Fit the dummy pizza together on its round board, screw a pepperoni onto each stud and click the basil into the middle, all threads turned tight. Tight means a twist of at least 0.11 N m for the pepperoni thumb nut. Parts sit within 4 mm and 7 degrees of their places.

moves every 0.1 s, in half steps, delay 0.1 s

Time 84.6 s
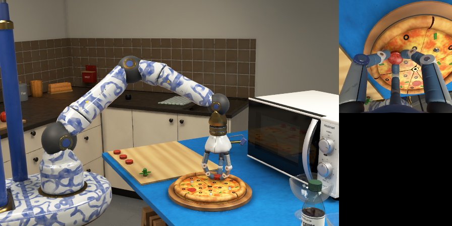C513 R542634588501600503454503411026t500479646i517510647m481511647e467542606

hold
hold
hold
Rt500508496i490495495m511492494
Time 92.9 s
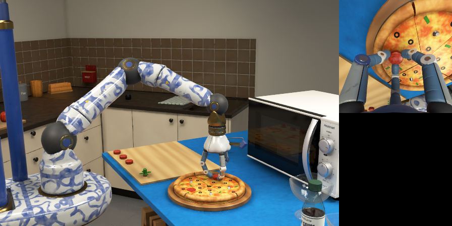C513 R541634588501600502429502429029t500479647i519511647m479512647e467543609

R499498501500474500500t500498499i502501499m498501499
R499500501500430500500t500498500i503502500m497501500
R497502500500400500500t500495500i503502500m497502500
R497502497499390499500t500496500
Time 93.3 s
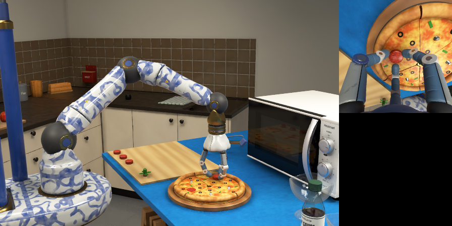C513 R541633588501600503456503410034t500476647i521513647m477513646e467541606

R499502499499388499500m500500501e499486477
R500500500499386499500i501500500
R500500500499386499500
R500498500500386500500
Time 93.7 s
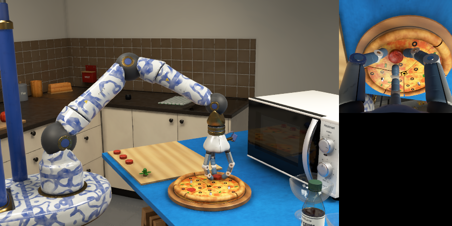C513 R540634588501600502527502404038t500473647i523514647m476514647e467538602

R499498499500388500500
R500498500499388499500
R500500500499388499500
R500500500500386500500
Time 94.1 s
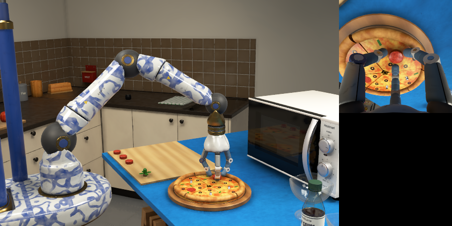C513 R540633589501600502594500465038t500473647i523513647m477513647e467535593

R500500500500386500500e502494477
R500500500499388499500
R499498501499388499500
R500498500499386499500
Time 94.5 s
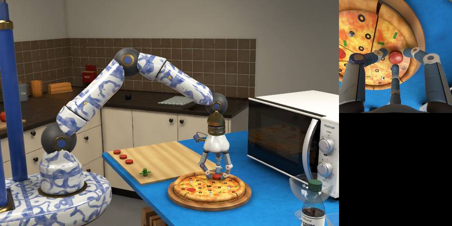C513 R540633589501600503593498536038t500473647i523513647m477513647e467534590

R500500500497386500500
R500500500499388501500
R500500500500388500500
R500500500500388500500
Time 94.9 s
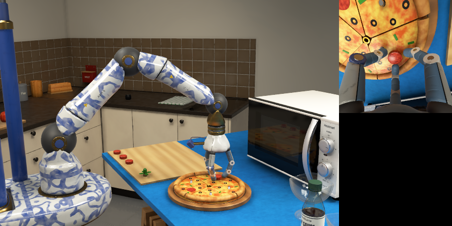C513 R540633589500600502526498596038t500473647i523513647m477513647e468532582

R500498500499386499500
R500498500499386499500
R500500500500388500500
R500500500500388500500
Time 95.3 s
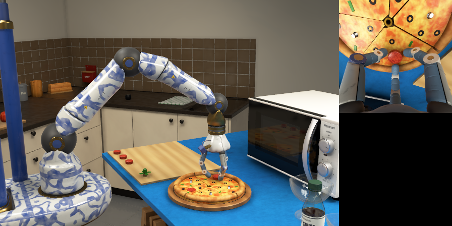C513 R540633589501600502455499589038t500473647i523513647m477513647e469532577

R500500500500412500500
R500500500500456500500
hold
hold
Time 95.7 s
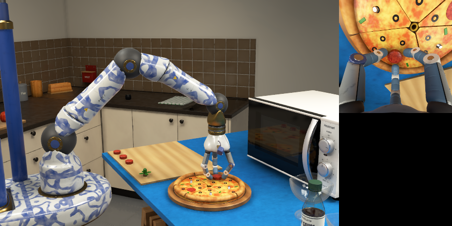C513 R540633589500600502412499547038t500473647i523513647m477513647e469533573

hold
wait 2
R500502500
hold
hold
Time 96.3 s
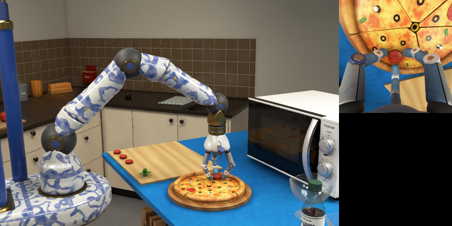C513 R541633589500600503412499548038t500473647i523513647m477513647e470533573

hold
R499502501t500506500i495497500m505497500
hold
R500502500t500506500i495497500m505497500
Rt500501499i495497499m506497499
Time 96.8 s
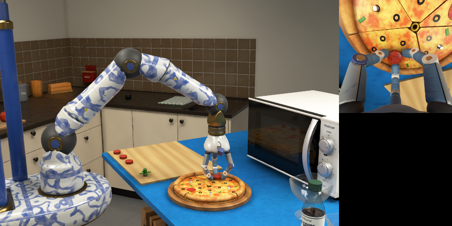C513 R540633589501600503412499548031t500476647i520512647m480511647e470533573

Rt500504499i497498499m503498499
R500500500500506500500t500508497i492495496m508495496
R500500500500546500500t500513495i487493493m513493493e496498518
R500500500500588500500t500513494i486492492m514492492
